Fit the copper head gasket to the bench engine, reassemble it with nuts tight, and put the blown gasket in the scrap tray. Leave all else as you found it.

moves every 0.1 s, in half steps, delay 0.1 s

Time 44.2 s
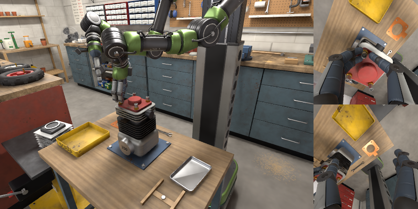C525 R431554458500600500472500596126t500425646i512574647m488574647e494535514 L462568419486599503525501597012t500515645i512486646m488487646e546510435

Lt500496500i500505500m500504500
L505498502500492500500t500496500i500505500m500499500
L502498504498450496500t500496501i500505500
L500498506499406492500t500501500i500505500
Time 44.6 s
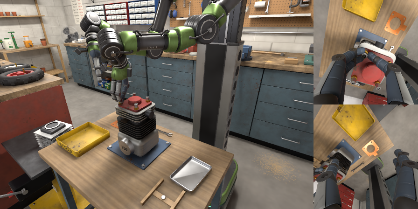C525 R431554458500600500472500596126t500425646i512574647m488574647e494535514 L462568419485599505534500594005t500512645i512490647m488488647e543507434

L498498505501372491500t500498499i500502499m500503499
L500498504502358490500t500492496i500505497m500508498
L499496503505354491500t500487494i500507496m500512496
L498496501506352493500t500487494i500508496m500513495
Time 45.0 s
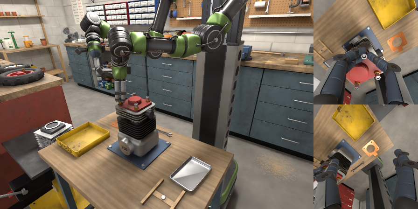C525 R431554458500600500472500596126t500425646i512574647m488574647e494535514 L461568419491599496468501595002t500511645i512494646m488488647e551516438

L500496500508352494500
L499496498509352496500i500505498
L503496497510352498500i500503499m500513494
L503494497509360501500i500502499
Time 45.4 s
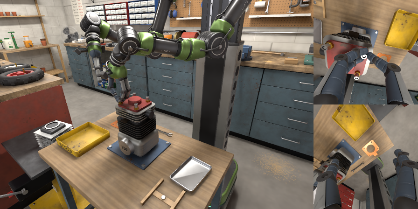C525 R431554458500600500472500596126t500425646i512574647m488574647e494535514 L460568419500600496408501540000t500510645i512497644m488489647e557522443

L504494498506398504500
hold
L503494503499478503500
hold
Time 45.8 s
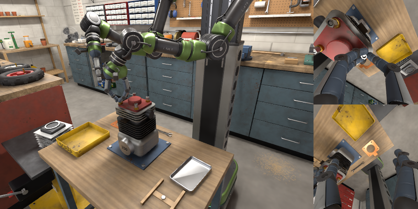C525 R431554458500600500472500596126t500425646i512574647m488574647e494535514 L460568418499600500401500487000t500510645i512497644m488489646e560525447

hold
Li500501500
L503496503500502500500t500494498m500506498
L503496503500506500500t500501500i500501500m500501500
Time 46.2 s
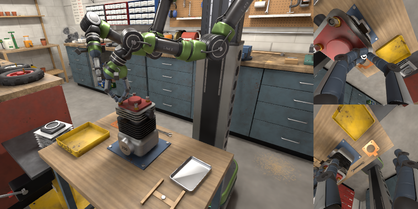C525 R431554458500600500472500596126t500425646i512574647m488574647e494535514 L460568418500600500401499486000t500510645i512497644m488489646e560525447

L503498503499514498500t500502500i500499500m500499500
L503498503497526499500t500503500i500497500m500498500
L504498505496552500500t500503500i500495500m500496500
L503498507494586500500t500505500i500489501m500494500
